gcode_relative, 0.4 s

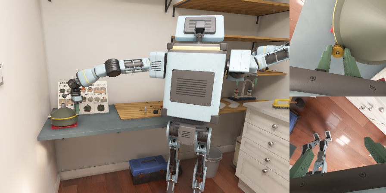R 326 -348 1117, 0 0 -100, 0 -100 0, 110. L -269 780 909, -1 0 -100, 52 85 -1, 25. Base. Camera -1239 -135 1359, 90 36 -25, 38 -93 3

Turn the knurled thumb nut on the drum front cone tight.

T2 G91 G1 X0.0 Y0.0 Z0.0 A-0.3 B-0.2 C-25.3 S12.2
